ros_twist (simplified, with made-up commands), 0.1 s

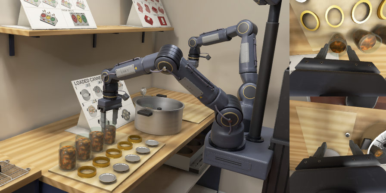R 431 -338 232, 0 0 -100, -17 99 0, 76. L 561 333 104, 0 0 -100, 17 99 0, 61. Base. Camera -241 1505 613, 46 -85 -25, -87 -49 7

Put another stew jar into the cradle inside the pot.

right_twist: {linear: {x: 0.000, y: 0.000, z: 0.000}, angular: {x: 0.00, y: 0.00, z: 0.00}}
right_gripper: {position: 0.076}
left_twist: {linear: {x: 0.000, y: 0.002, z: 0.065}, angular: {x: 0.00, y: 0.00, z: 0.00}}
left_gripper: {position: 0.048}
cmd_vel: {linear: {x: 0.000, y: 0.000}, angular: {z: 0.00}}
